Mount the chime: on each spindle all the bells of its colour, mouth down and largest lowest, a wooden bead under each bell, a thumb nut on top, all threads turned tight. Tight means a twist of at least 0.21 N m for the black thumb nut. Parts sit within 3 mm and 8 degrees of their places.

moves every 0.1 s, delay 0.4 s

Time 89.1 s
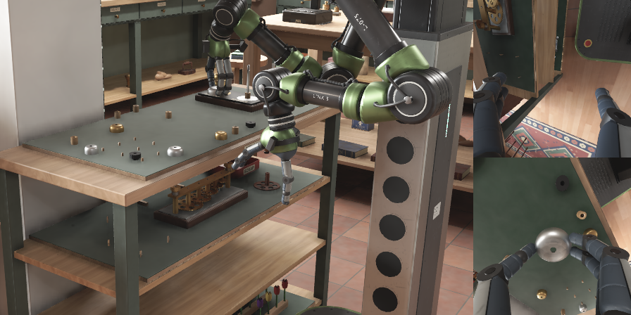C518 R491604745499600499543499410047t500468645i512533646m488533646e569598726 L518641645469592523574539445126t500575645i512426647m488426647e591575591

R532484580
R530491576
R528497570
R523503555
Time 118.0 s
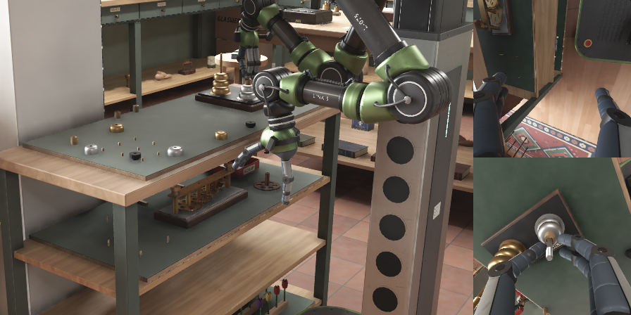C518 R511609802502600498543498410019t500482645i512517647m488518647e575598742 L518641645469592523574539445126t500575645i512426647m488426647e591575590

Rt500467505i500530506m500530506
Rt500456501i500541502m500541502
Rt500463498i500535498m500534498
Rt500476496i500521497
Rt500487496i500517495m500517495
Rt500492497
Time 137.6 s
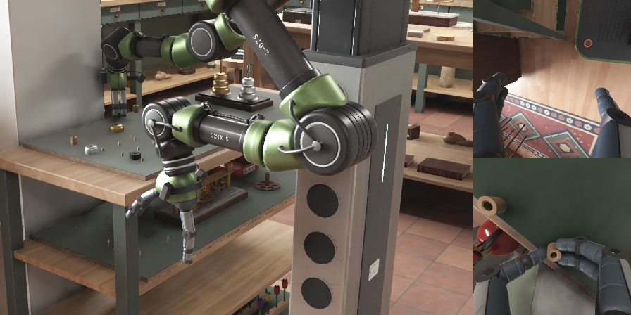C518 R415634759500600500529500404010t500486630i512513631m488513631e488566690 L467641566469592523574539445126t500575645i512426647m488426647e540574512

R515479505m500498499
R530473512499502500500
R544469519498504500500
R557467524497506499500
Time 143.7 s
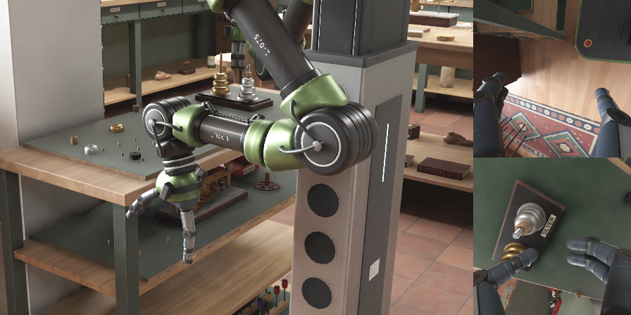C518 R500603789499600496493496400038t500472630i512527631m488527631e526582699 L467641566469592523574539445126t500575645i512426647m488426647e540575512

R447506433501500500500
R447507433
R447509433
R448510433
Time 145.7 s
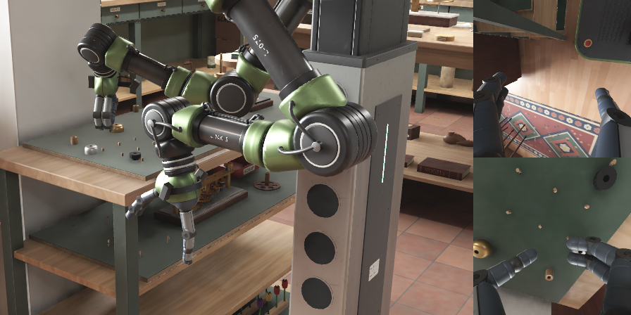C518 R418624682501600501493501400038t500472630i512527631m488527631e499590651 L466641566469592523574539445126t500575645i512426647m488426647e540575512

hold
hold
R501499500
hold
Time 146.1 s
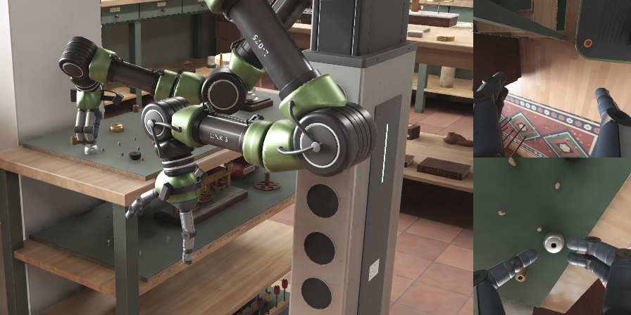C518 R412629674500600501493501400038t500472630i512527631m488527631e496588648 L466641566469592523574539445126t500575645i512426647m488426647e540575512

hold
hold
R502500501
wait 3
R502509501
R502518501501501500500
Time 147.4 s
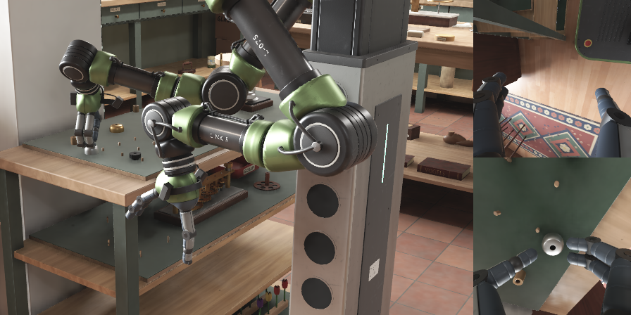C518 R412632674500600501493501400038t500472630i512527631m488527631e496588648 L467641566469592523574539445126t500575645i512426647m488426647e540575512

Ri500495500m500495500
Rt500505500i500495500m500494500
Rt500505500i500495500m500494500
Rt500501500i500494500m500499500
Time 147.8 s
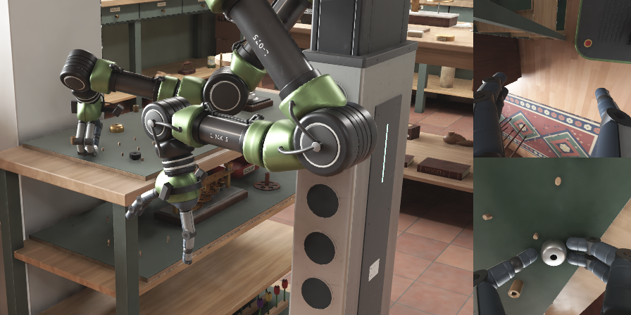C518 R413635674500600502492502400035t500473630i512525631m488525631e497588648 L467641566469592523574539445126t500575645i512426647m488426647e540575512

Rt500503498i500498498m500498498
Rt500507496i500496497m500496497
Rt500511495i500495497m500493497
R501496499t500510496
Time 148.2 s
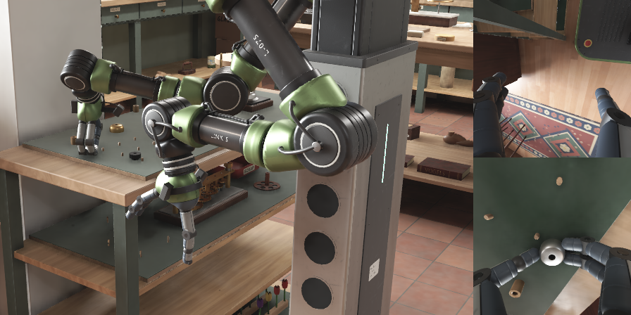C518 R413635674500600502492502400028t500476630i512520631m488520632e497588648 L467641566469592523574539445126t500575645i512426647m488426647e540575512

R502491501
R506485506i500494497m500493497
R512481514t500508497
R523477527
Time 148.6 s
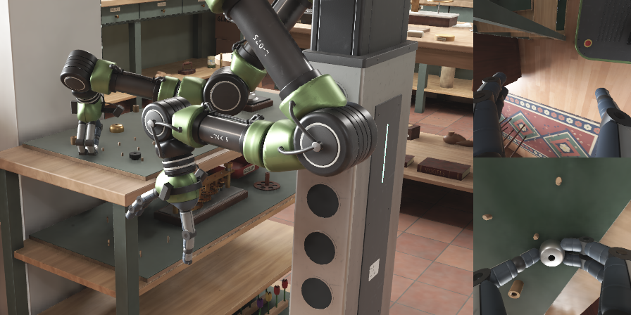C518 R413636674500600502492502400026t500477628i512520630m488520630e497588648 L467641566469592523574539445126t500575645i512426647m488426647e540575512

R532474539
R541472550499500500500
R547471557
R551472560
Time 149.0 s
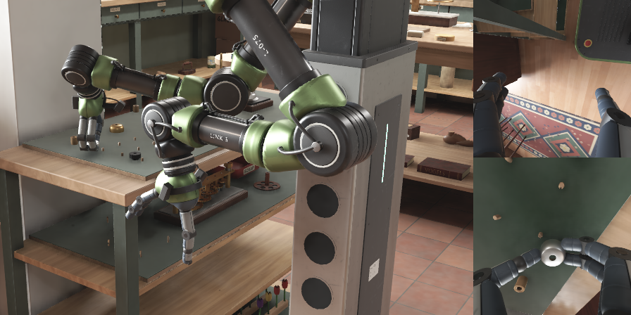C518 R414631677500600501492501400026t500478628i512520631m488521631e499589650 L466641566469592523574539445126t500575645i512426647m488426647e540575512

R552473561
R552475562
R552476562
R552477562
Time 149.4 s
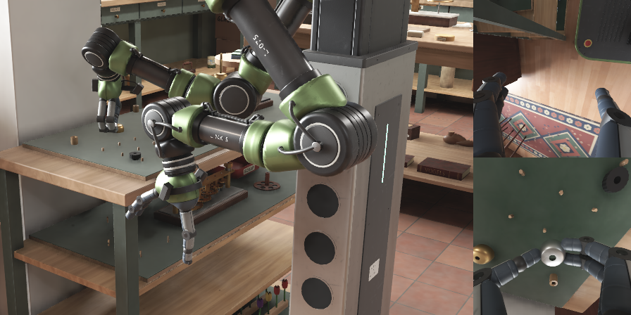C518 R427622693500600500492500400026t500478628i512520631m488521631e506593656 L467641566469592523574539445126t500575645i512426647m488426647e540575512

R552477562
R552478563
R553479563
R553480563
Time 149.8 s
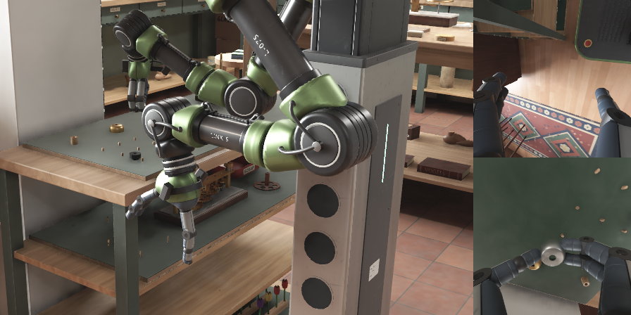C518 R443614714500600500492500400026t500478628i512520631m488521631e512594662 L467641566469592523574539445126t500575645i512426647m488426647e540575512

R553481563
R553482563
R553482563
R553484563
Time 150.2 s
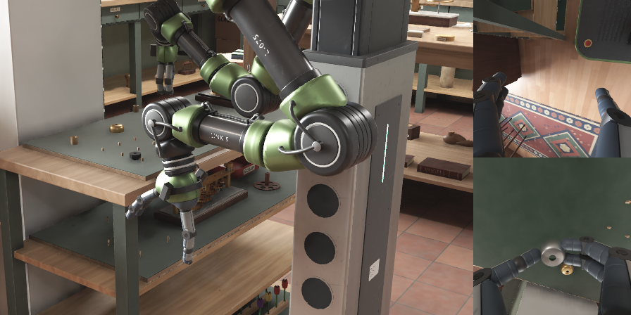C518 R459608735500600500492500400026t500478628i512520631m488521631e516594671 L467641566469592523574539445126t500575645i512426647m488426647e540575512

R553485564
R554487564
R554489564
R554492563
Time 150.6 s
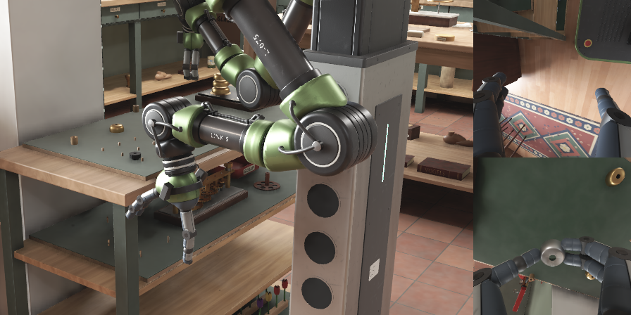C518 R475602756500600500492500400026t500478628i512520631m488521631e519590682 L467641566469592523574539445126t500575645i512426647m488426647e540575512

R553494562
R550498559
R545502553
R536504542
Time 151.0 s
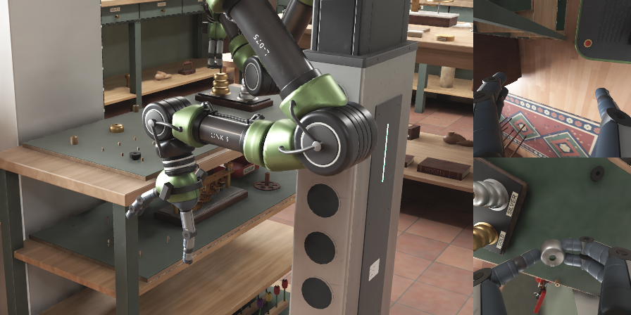C518 R492598778500600500492500400026t500478628i512520631m488521631e524584695 L467641566469592523574539445126t500575645i512426647m488426647e540575512

R526505530
R515503517
Rt500507498i500493496m500492496
hold
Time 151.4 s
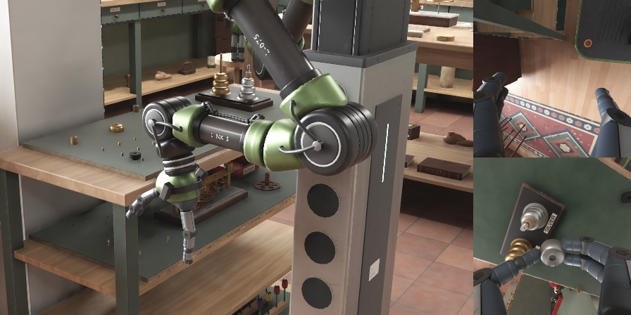C518 R507598798500600500492500400026t500478628i512520631m488521631e529577706 L467641566469592523574539445126t500575645i512426647m488426647e540575512

hold
hold
hold
hold
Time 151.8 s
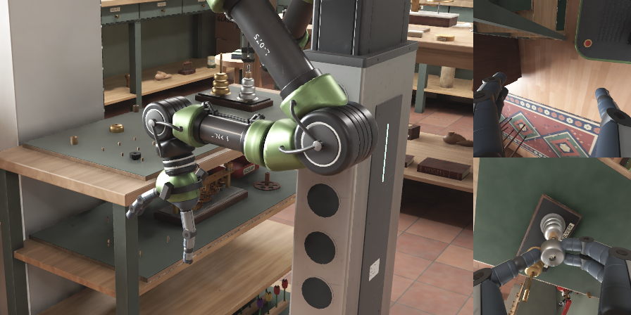C518 R512600805500600500492500400026t500477629i512520631m488520631e530575709 L467641566469592523574539445126t500575645i512426647m488426647e540575512

R499499497
hold
hold
R500498498
hold
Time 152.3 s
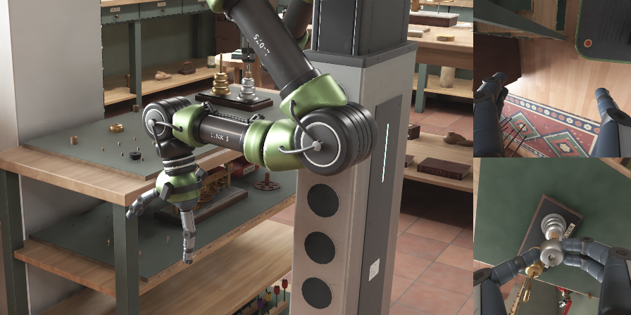C518 R512600805500600500492500400026t500477629i512520630m488520631e530575709 L467641566469592523574539445126t500575645i512426647m488426647e540575512

hold
R500503497
R500508496
R500512496
R500513497
R500511498499500500500
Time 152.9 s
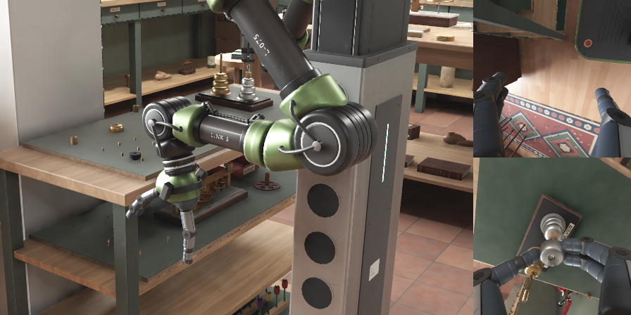C518 R512600804500600500492500400026t500477629i512520630m488520631e530576708 L467641566469592523574539445126t500575645i512426647m488426647e540575512

R500510498
R500509499
R500511499
R501512498
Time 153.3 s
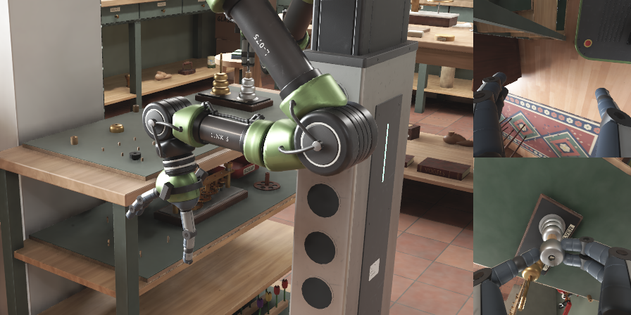C518 R512604804500600500492500400026t500477629i512520630m488520631e531577707 L467641566469592523574539445126t500575645i512426647m488426647e540575512

R501513498t500506498i500495498m500494498
R500509499t500502499i500498499m500498499
R500505499t500499500i500501500m500501500
Rt500498500i500502500m500502500
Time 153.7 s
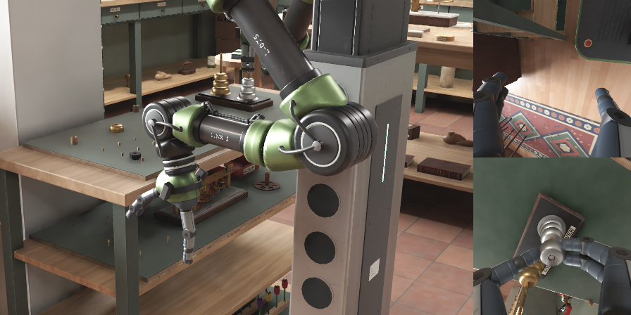C518 R512608804500600499492499400026t500477629i512520630m488520631e531578706 L467641566469592523574539445126t500575645i512426647m488426647e540575512

Rt500497500i500504500m500504500
Rt500496500i500504500m500504500
hold
Rt500499500i500504500m500503500
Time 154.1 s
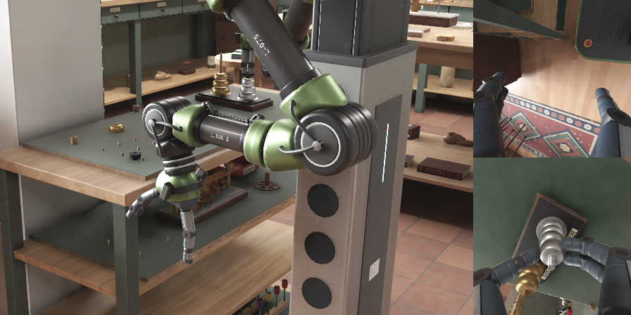C518 R512611804500600499492499400028t500475629i512520631m488521631e531578706 L467641566469592523574539445126t500575645i512426647m488426647e540575512

hold
hold
R498489498t500501500i500499500m500499500
R495480497t500504498i500496499m500496499
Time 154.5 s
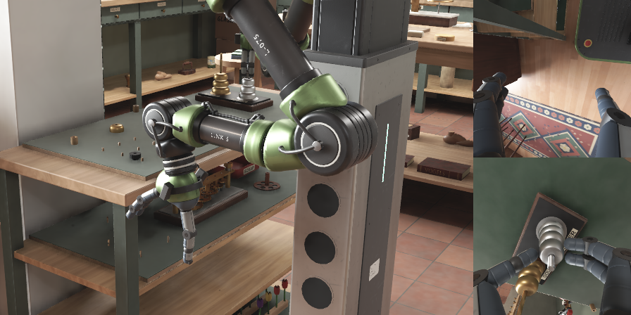C518 R512611804500600499492499400037t500472630i512526631m488526631e531578706 L467641566469592523574539445126t500575645i512426647m488426647e540575512

R486473493t500502499i500499499m500499499
R476474485t500505498i500497499m500496499
R464482471t500501500i500499500m500499500
R457492456t500504499i500496499m500496499
R453501442501500500500t500499502i500500501m500501501
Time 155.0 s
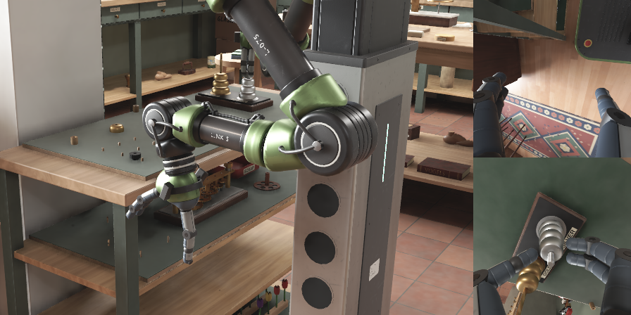C518 R511608803500600500492500400034t500474629i512525630m488525631e530577706 L467641566469592523574539445126t500575645i512426647m488426647e540575512

R454508433
R457512428
R460514426
R463515424
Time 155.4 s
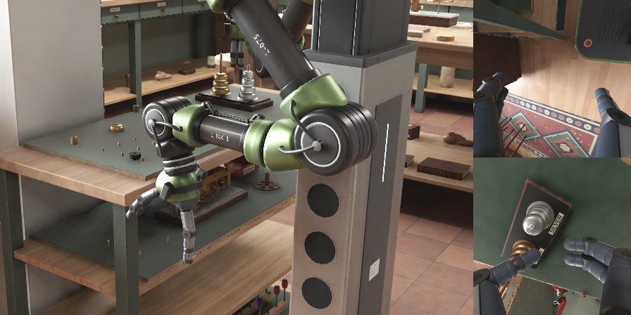C518 R499603794500600500492500400028t500477628i512522630m488522630e525582700 L467641566469592523574538445126t500575645i512426647m488426647e540575512

R464516424
R466516423
R466516423
R467516422
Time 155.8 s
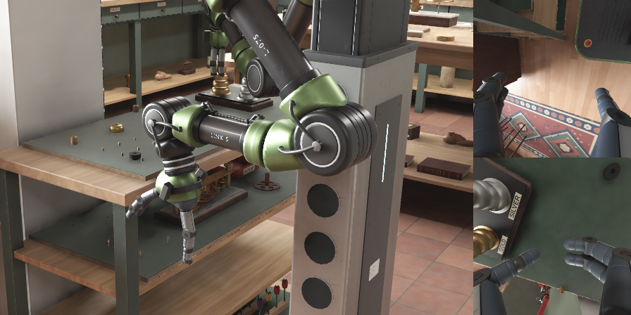C518 R486607770500600501492501400031t500475630i512523631m488524631e523591683 L467641566469592523574539445126t500575645i512426647m488426647e540575512

R467516423
R468516423
R468516423
R468516423
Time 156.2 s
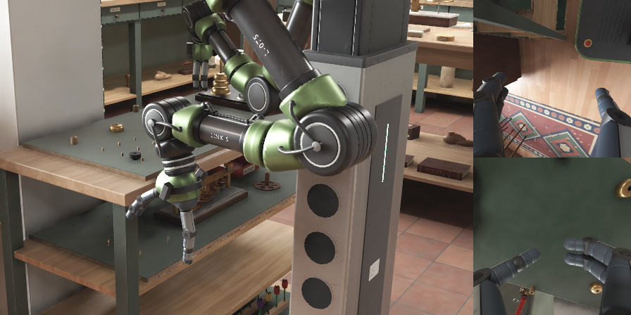C518 R475612745500600501492501400031t500475630i512523631m488524631e525597668 L467641566469592523574539445126t500575645i512426647m488426647e540575512

R467516423
R467515423
R466515424
R466514424
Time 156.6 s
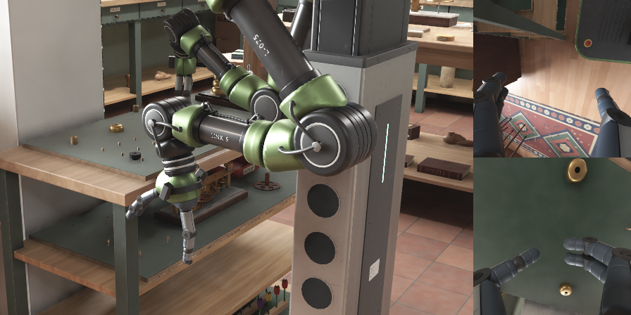C518 R465618720500600501492501400031t500475630i512523631m488524631e528600656 L467641566469592523574539445126t500575645i512426647m488426647e540575512

R465514425
R466512429
R469511435
R475508448
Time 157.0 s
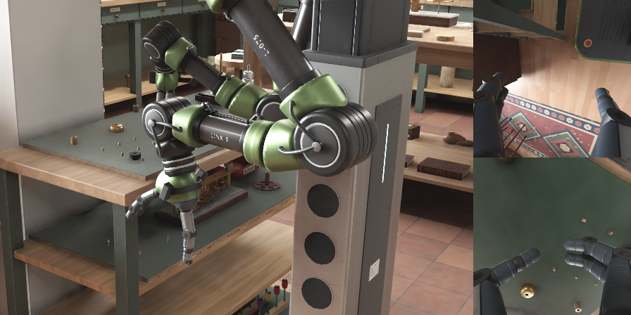C518 R455623694500600501492501400031t500475630i512523631m488524631e528601650 L467641566469592523574539445126t500575645i512426647m488426647e540575512

R481506462
R489503478
hold
hold
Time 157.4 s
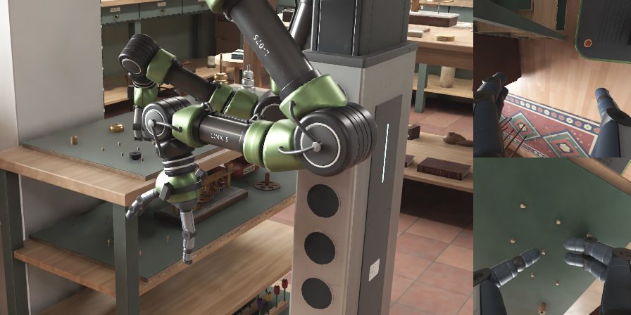C518 R445627671500600501492501400031t500475630i512523631m488524631e523600646 L467641566469592523574539445126t500575645i512426647m488426647e540575512

hold
hold
hold
hold
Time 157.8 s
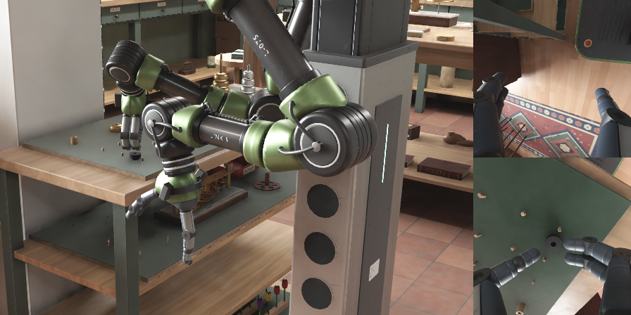C518 R441628664500600501492501400031t500475630i512523631m488524631e521599644 L467641566469592523574539445126t500575645i512426647m488426647e540575512

R501500501
R501500502
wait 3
R501510500
R502520500499500501500
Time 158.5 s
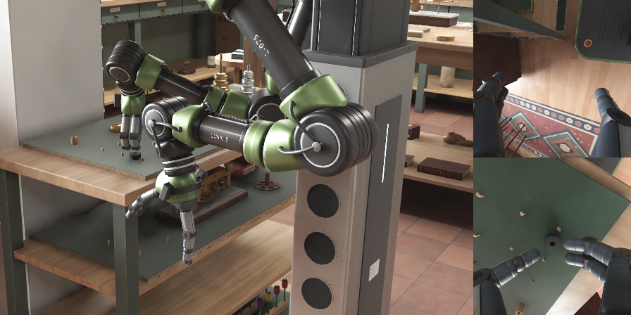C518 R441628664500600501492501400031t500475630i512523631m488524631e521599645 L467641566469592523574539445126t500575645i512426647m488426647e540575512

R502521500
R502516500t500505500i500496500m500495500
R501509500i500495500
Rt500505500i500495500m500495500
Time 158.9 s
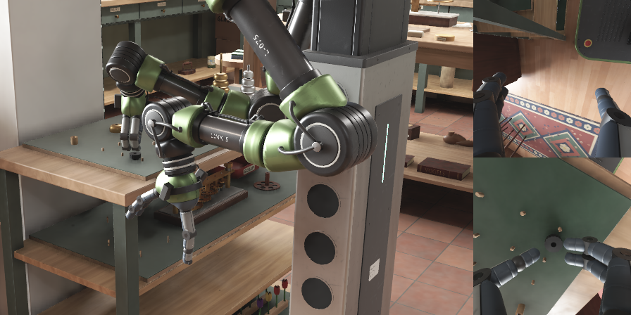C518 R441631664500600500492500400031t500475630i512523631m488524631e522600645 L467641566469592523574539445126t500575645i512426647m488426647e540575512

Rt500505500i500495500m500495500
Rt500501500i500495500m500499500
Rt500502498i500499499m500499499
Rt500504497i500498498m500497498
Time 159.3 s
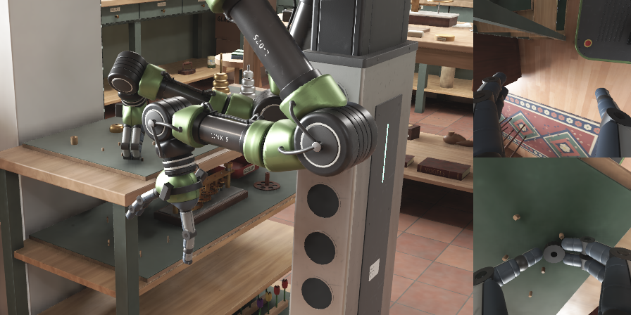C518 R441635664499600500492500400023t500480630i512519631m488520631e524600645 L467641566469592523574539445126t500575645i512426647m488426647e540575512

R501497501t500506497i500497498m500496498
R502491502t500505498
R505485508
R510481517t500503499
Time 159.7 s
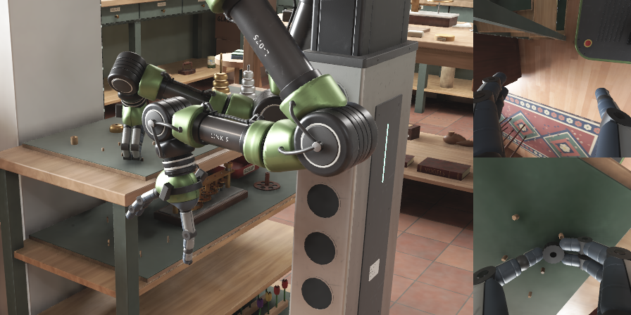C518 R441635664499600500492500400021t500481629i512519630m488519631e524600645 L467641566469592523574539445126t500575645i512426647m488426647e540575512

R518478532i500497499m500497499
R526475547
R533474559
R537474567
